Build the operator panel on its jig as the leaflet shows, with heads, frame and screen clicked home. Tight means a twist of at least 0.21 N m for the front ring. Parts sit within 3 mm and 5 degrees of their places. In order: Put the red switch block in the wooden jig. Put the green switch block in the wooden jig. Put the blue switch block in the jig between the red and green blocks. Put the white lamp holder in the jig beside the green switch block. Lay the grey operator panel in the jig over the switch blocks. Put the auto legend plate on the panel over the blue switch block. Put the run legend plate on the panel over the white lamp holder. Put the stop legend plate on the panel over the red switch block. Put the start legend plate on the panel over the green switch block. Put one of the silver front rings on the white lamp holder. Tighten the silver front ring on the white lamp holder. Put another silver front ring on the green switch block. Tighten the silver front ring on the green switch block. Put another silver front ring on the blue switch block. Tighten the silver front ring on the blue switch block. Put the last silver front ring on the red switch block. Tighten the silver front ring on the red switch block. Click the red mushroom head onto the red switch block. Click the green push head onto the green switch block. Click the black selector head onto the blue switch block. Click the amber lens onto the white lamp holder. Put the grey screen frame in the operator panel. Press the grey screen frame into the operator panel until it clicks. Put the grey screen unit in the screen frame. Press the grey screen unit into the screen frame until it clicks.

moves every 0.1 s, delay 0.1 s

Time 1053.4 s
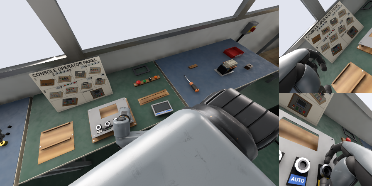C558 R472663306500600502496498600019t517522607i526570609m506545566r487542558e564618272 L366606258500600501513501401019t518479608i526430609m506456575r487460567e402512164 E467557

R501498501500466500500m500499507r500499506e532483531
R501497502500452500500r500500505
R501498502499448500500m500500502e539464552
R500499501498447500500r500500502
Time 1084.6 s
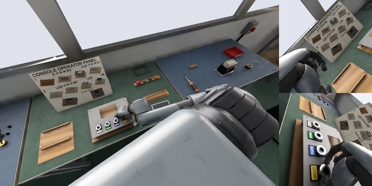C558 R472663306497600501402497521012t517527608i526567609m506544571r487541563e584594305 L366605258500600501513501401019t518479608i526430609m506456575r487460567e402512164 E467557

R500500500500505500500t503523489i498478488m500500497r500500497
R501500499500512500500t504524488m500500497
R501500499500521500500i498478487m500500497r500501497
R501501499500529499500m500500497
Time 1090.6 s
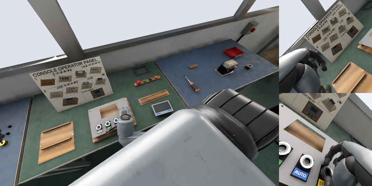C558 R472663306499600502477498597009t510529607i526566610m506545564r486543556e568618266 L366606258500600501513501401019t518479608i526430609m506456575r487460567e403512165 E467557

Rt500498500i500502500
Rt499497501i500502500
Rt500497500i500502500
Rt503496500i500504499m500499504r500499503 L499500499
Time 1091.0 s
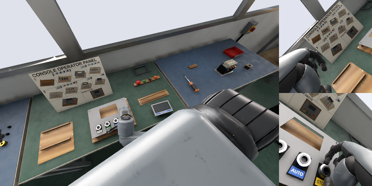C558 R473663306500600503478497598012t510528606i526568610m506545564r487542557e568617266 L366606258500600501513501401019t518479608i526430609m506456575r487460567e402512165 E467557

Rt505496500i500503498m500499507r500499505 L499500498
Rt505497501i500501499m500499507r500498506
Rt504499501m500500506r500500506 L501500500
Ri500499500m500500504r500500504
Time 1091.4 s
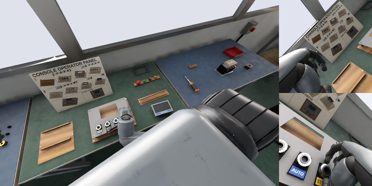C558 R473663306500600503479497598018t514523607i526572609m506543570r487540562e568617266 L366606258500600501513501401019t518479608i526430609m506456575r487460567e402512165 E467557

Rt502500500r500500503
Rm500500502
L500500500
hold
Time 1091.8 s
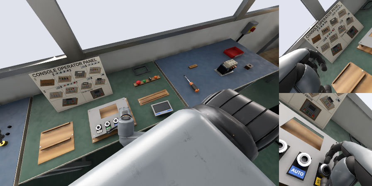C558 R473663306500600503479497598018t517522608i526571609m506543574r487540566e568617266 L366606258500600501513501401019t518479608i526430609m506456575r487460567e402512164 E467557

R501496500
R501490501 L500500501
R500484501 L500500501
R499481500
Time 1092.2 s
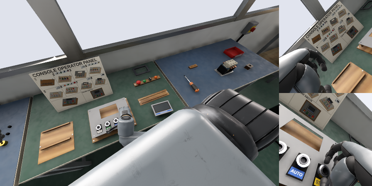C558 R473661306499600503479497598018t517522608i526571609m506543575r487540567e568617266 L366606258500600501513501401019t518479608i526430609m506456575r487460567e402512164 E467557

R499484499
R500493500
hold
R501500500
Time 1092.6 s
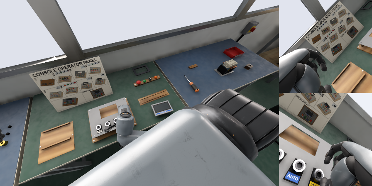C558 R473655306500600503478497598018t517522608i526571609m506543575r487540567e567618265 L366606258500600501513501401019t518479608i526430609m506456575r487460567e402512165 E467557

hold
R500500500t500499501i500501502
Rt500494508i500508510m500501511
Rt500482515i502521515m500515534
Rt500471513i502528511m500538545
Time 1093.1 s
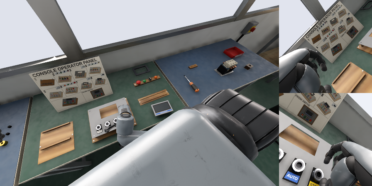C558 R473655306500600503478497598022t517520610i526574614m506543578r487540567e567618265 L366606258500600501513501401019t518479608i526430609m506456575r487460567e402512165 E467557

Rt500474506i502521504m500557534
Rm500541515
Rt500493498i501505498m500526501
Ri500503499m500512499
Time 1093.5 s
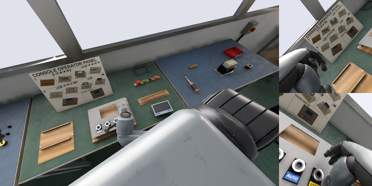C558 R473655306500600503479497598092t517490623i529603624m506595626r487540567e567618265 L366606258500600501513501401019t518479608i526430609m506456575r487460567e402512165 E467557

hold
R500499501t500508502i499493501m500496500
R502494507t500514502i499486501m500489500
R504490515500499500500t500517501i499486500m500488500
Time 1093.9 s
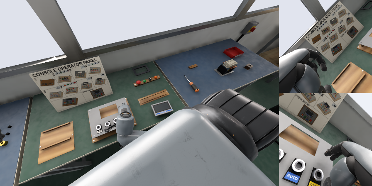C558 R473655306500600503478497598096t517489622i529603624m506605625r487540567e567618265 L366606258500600501513501401019t518479608i526430609m506456575r487460567e402512165 E467557

R508490528500498500500t500512500i499488500m500488500e507497516
R513493542500497500500t500510500i499489500m500488500
R516496553499497500500t500507500i499494500m500488500
R517498559499497500500t500505500i500496500m500495500
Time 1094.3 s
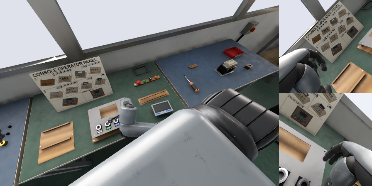C558 R475651316500600503476497597067t517506624i527587625m506591625r487540567e570616272 L366606258500600501513501401019t518479608i526430609m506456575r487460567e402512165 E467557

R518499562500496500500t500501500i500499500m500500499
R518500562501496501500t500509499i500495500m500497499r500500499e511488529
R518500561501497501500t500501500i500499500m500498500r500501500
R519500562501497500500t500507500i500496500m500496500r500500499
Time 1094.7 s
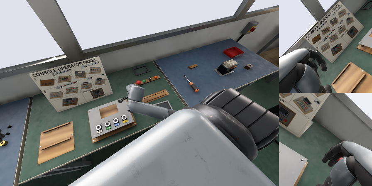C558 R484651344499600502470498595052t517513624i527581625m506583624r487540567e574612283 L366606258500600501513501401019t518479608i526430609m506456575r487460567e402512164 E467557

R519502561500496500500t500497500i500501500m500500501r500500501
R518504560500496500500
R516506554501497501500
R514509546501498501500i500501500
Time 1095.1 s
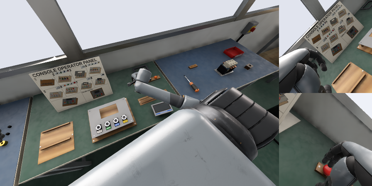C558 R491652371500600501464499593050t517514623i527580625m506581625r487540567e575607295 L366606258500600501513501401019t518479608i526430609m506456575r487460567e402512164 E467557

R510513531501498500500
R506513516
R502509506
hold
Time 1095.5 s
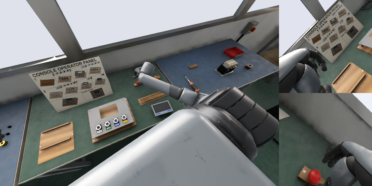C558 R496657385499600502462498592052t517513623i527581625m506581625r487540567e573605301 L366606258500600501513501401019t518479608i526430609m506456575r487460567e402512164 E467557

R500501499500500500500
hold
hold
R499508502
R498517503
